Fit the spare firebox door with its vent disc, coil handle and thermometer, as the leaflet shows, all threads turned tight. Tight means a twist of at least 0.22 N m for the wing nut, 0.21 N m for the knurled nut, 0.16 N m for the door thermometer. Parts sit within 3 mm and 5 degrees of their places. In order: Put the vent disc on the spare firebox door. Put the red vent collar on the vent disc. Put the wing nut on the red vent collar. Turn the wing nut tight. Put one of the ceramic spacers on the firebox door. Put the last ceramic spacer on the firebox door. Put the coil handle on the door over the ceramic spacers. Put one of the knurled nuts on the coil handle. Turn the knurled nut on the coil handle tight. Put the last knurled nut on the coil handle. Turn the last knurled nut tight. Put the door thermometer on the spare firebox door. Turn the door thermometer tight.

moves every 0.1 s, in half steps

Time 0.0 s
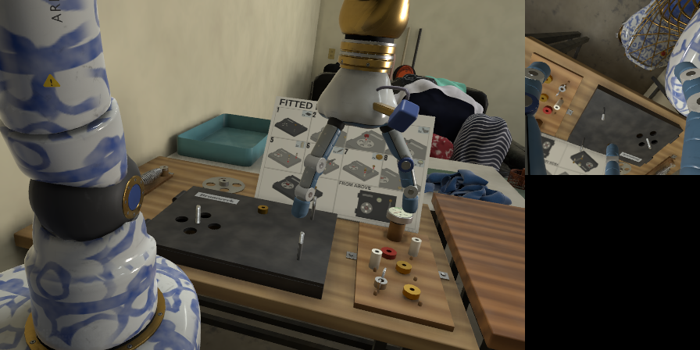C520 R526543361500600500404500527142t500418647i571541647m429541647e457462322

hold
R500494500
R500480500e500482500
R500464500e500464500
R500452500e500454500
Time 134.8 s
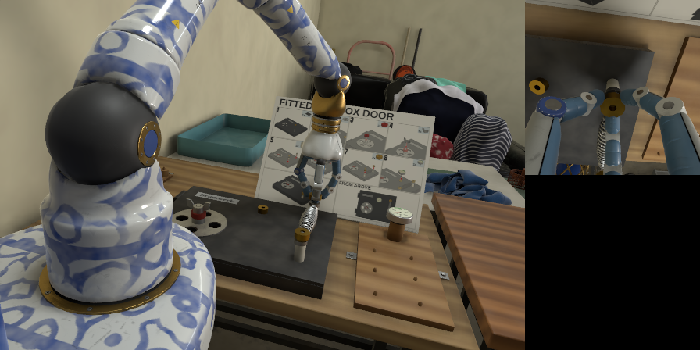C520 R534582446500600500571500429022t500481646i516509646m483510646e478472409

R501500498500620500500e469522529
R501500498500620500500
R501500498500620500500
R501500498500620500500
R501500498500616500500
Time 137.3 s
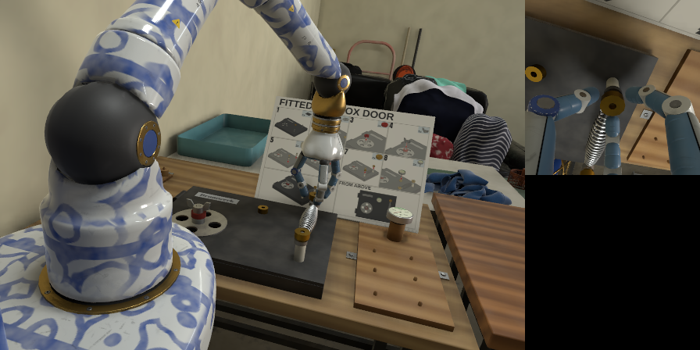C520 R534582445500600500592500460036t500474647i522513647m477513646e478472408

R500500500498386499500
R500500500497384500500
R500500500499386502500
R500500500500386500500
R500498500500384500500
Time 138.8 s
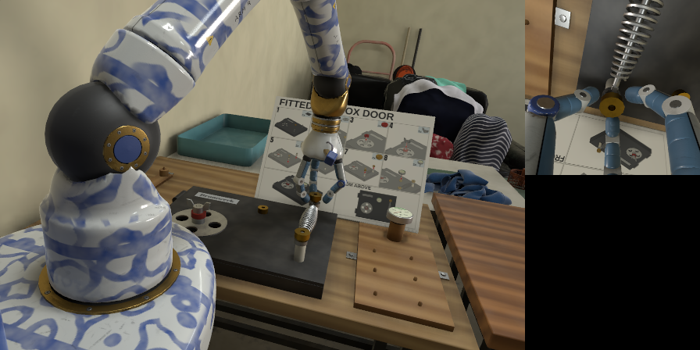C520 R533582445500600500408500538036t500474647i522513647m477513646e499468391

R500500500500386500500
R500500500500386500500
R500500500500386500500
R500500500498388499500
R500500500498408499500
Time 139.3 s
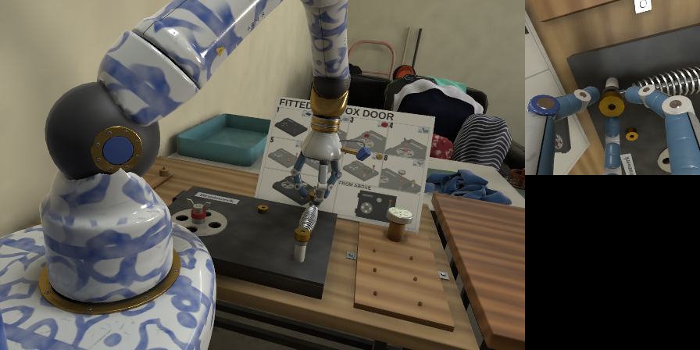C520 R533582446500600500420500441036t500474647i522513647m477513646e506470386

R500500500500434500500
R500500500500464500500
hold
hold
R501498498t500503500i498499500m502499500
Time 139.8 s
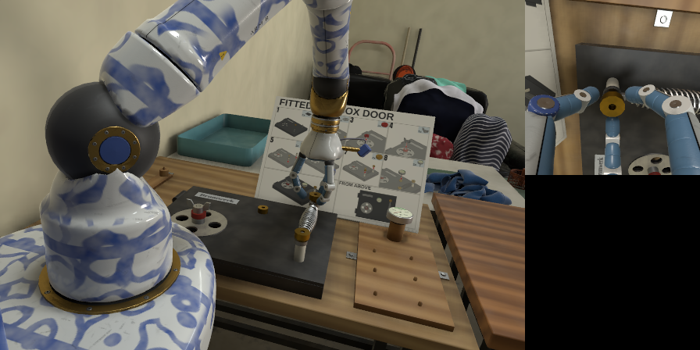C520 R533582446501600500435500424035t500474647i522513647m477513646e509471384

R501496498t500505500i496498500m504498500
Rt500505500i496498500
Rt500505500i496497500m504497500
Rt500499500i496497500m504497500
R500500497500506500500t500499500i496497500m504497500
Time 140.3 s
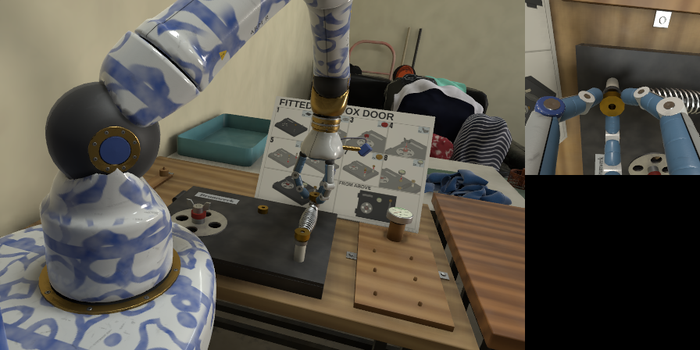C520 R534581446500600500435500424026t500478647i517510647m482510647e508470384

R500500497502524501500t500506497i494497497m505497497
R500500500502548501500t500518492i483491490m517491490
R500500500500578500500t500526486i472486480m528484480
R499500502500602500500t500527485i470485477m530481477e470490525
R498498499500614500500t500525486i470485478
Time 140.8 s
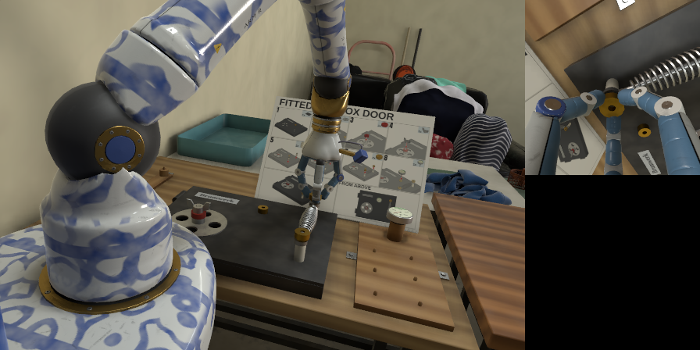C520 R534582445500600500402500479020t500482645i516506645m484511646e505469387

R500498500500616500500i470486479m529480478
R500498500500614500500i470487479m529479478
R500498500500614500500
R500498500500616500500
R500498500500614500500
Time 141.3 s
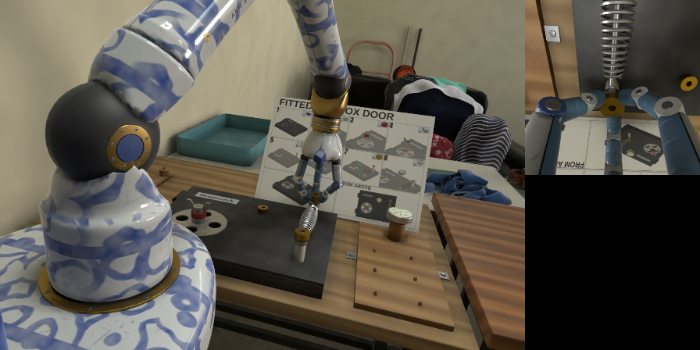C520 R533582445500600500433500574020t500482645i516507645m484511646e498468393

R500498500500614500500i469487478m528478477
R501498498500616500500
R503498500501616498500
R503498500501614498500
R502498497502614501500i469488478m528478477
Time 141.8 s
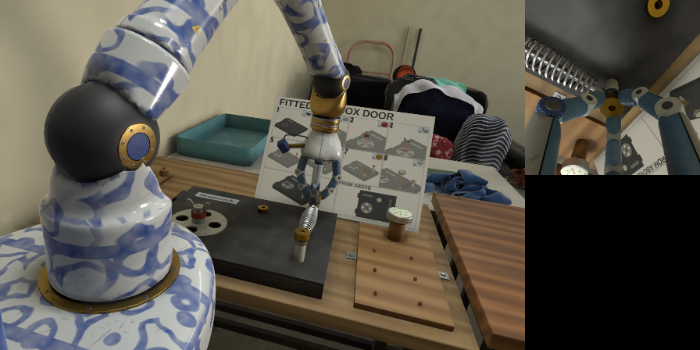C520 R533582446500600500531500595020t500482645i515507645m484511646e491468398

R502498497502614501500
R502498497500616500500
R502498497500614500500
R504498495500614500500
R502498494500616500500
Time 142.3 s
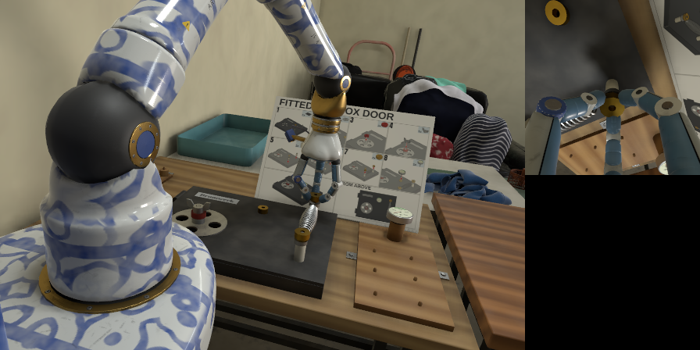C520 R533582446500600500598500520020t500482645i515508645m484511646e484469403

R502498494500614500500t500524487i468489478m528477477
R502498494500614500500e467514525
R499498494500614500500
R499498494500614500500
R499498494499614502500
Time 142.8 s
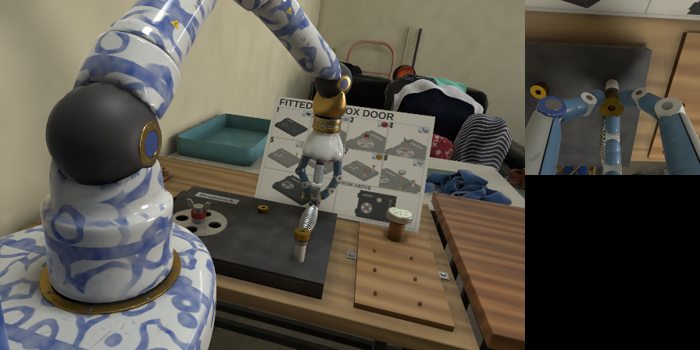C520 R534582446500600501566501425021t500482646i515508645m483510646e477473410

R498498493499616502500
R498498493500616500500
R497498495498614499500
R497498498499616502500
R497498498499612502500
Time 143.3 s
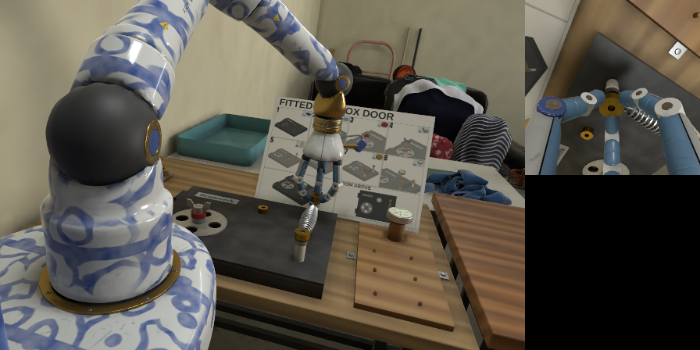C520 R534582445500600501467500406021t500482646i514508645m482509646e471478415

R497498498500590500500
R497498498500566500500
R496498499499536502500
R497498500i470488479
hold
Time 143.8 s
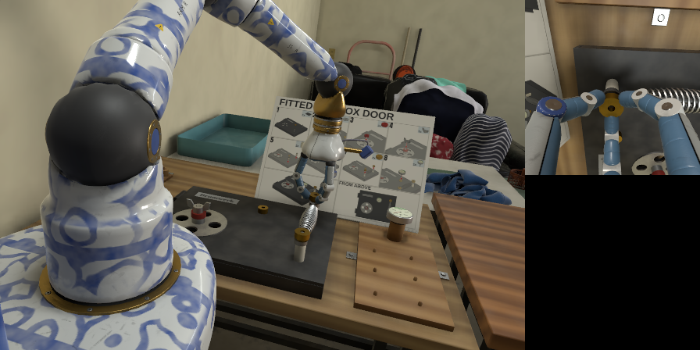C520 R534582445500600500432500427021t500482646i514509645m482509646e468481418

hold
R497496500500496500500t500513494i484494491m517488490
Rt500500499i499500500m501500500
R497496500500496500500t500499500i501500500m499500500
R497498500500494500500t500499500i501500500m499500500
R498500499499476502500t500499500i500501499m499500499
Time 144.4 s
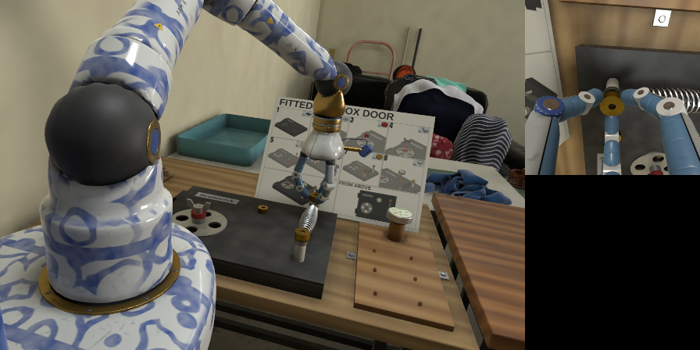C520 R534581445500600501434501425026t500479646i517510647m480510647e467480418

R498502499499454502500t500498500i501501499m498501500
R498502499498424499500t500496500i505503500m497502500
R498500499498398499500t500495499i506503500m497502500
R500500500500386500500t500497500i504502501m499502500
R500500500500384500500e523480480
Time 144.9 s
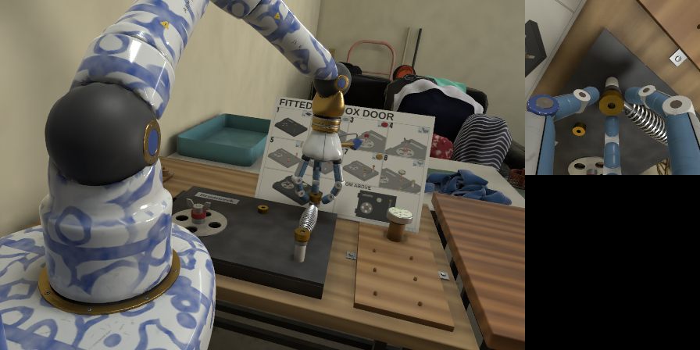C520 R534582445500600500501500400036t500474646i522513646m477512646e472476414

R500500500500384500500
R500498500500386500500
R501498498500386500500
R501498498500384500500
R500500500500386500500
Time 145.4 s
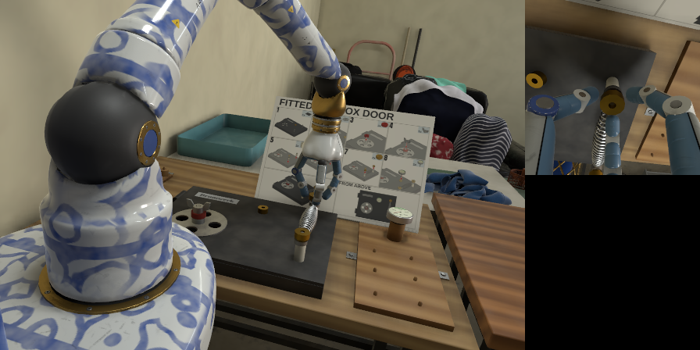C520 R534582445500600500588500452036t500474646i522513647m478513646e479471408

R500500500500386500500
R500500500500386500500
R500498500500384500500
R500500500499384502500
R500500500499384502500
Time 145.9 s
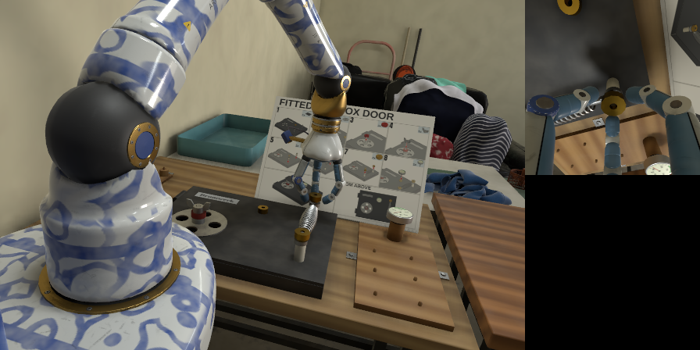C520 R534582445500600500585500553036t500474646i522513647m478513646e486469402

R500500500500386500500
R500498500500386500500
R500498500498386499500
R504502498500384500500
R500500500500384500500
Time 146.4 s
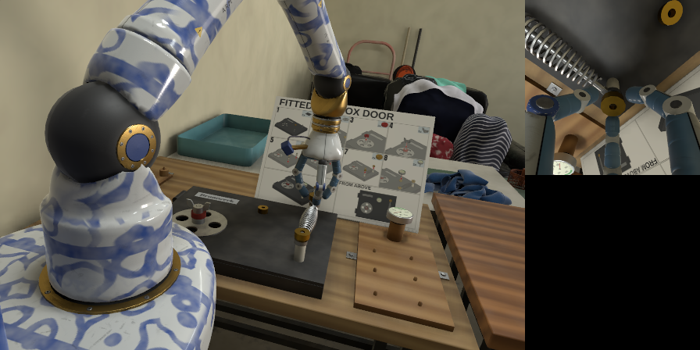C520 R534582445500600500496500600036t500474646i522513647m478513646e493468396

R498500499500386500500e520500485
R500500500500384500500
R500500500498384499500
R500500500498384499500
R498500499500386500500
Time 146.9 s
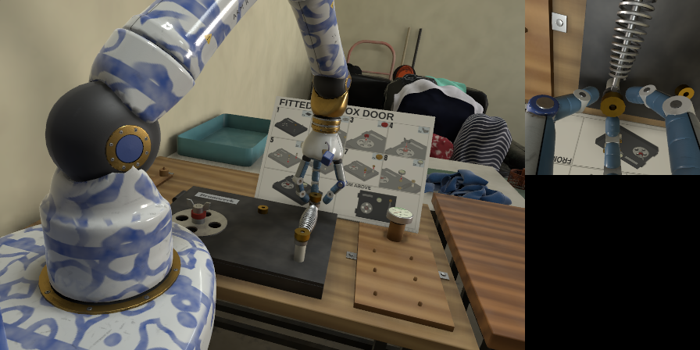C520 R534582445500600500416500554036t500474646i522513647m478513646e499468392

R500500500499386502500
R501500498500384500500
R500500500500384500500
R498500499500388500500i501499500
R500500500498408499500
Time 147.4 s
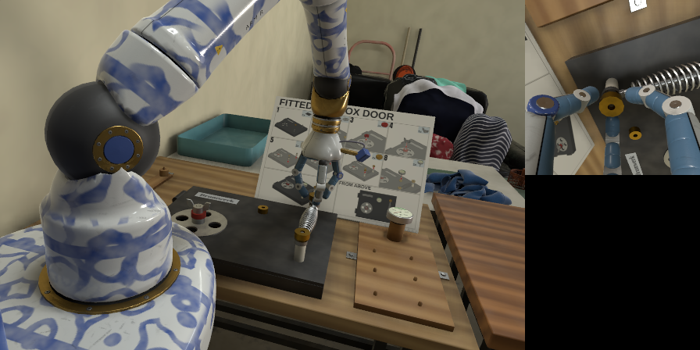C520 R533582445500600500416500445035t500474646i522513647m478513646e506470386

R500500500500434500500i501500500
R500500500500464500500
hold
hold
R500498500t500502500i497499500m502499500
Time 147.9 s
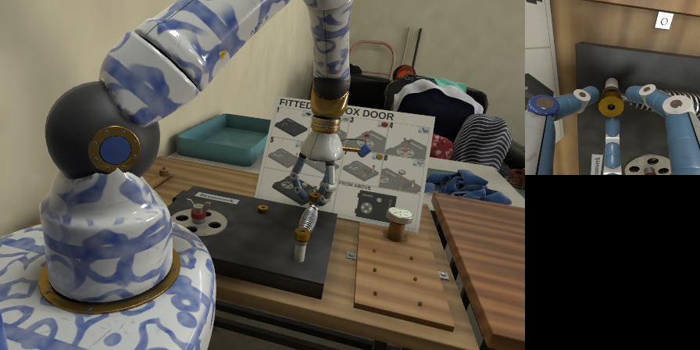C520 R533582445500600500438500422036t500474646i523513647m478513646e508471384

R500496500t500505500i495498500m504498500
hold
R500500500t500505500i496497500m504498500
Rt500499500i496497500m504498500
R500500500500504500500t500499500i496497500m504498500
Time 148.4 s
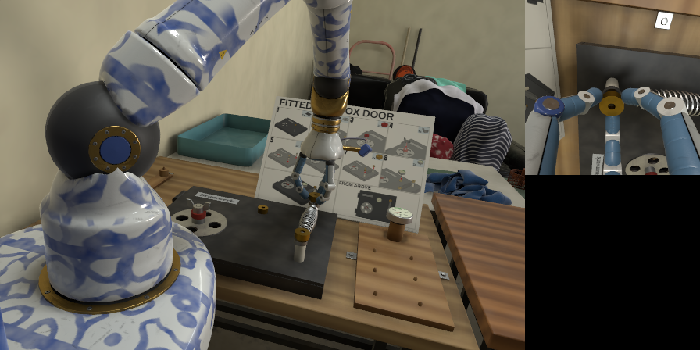C520 R534582445500600500437500422026t500478647i517510647m482511647e508470384

R500500500500524500500t500502499i498499499m501499499
R500500500500550500500t500513495i487493492m513492493
R500500500502580501500t500522489i475487483m524486484
R500500500502602501500t500526485i468484476m531481476
R499498502500612500500t500525486i469485477
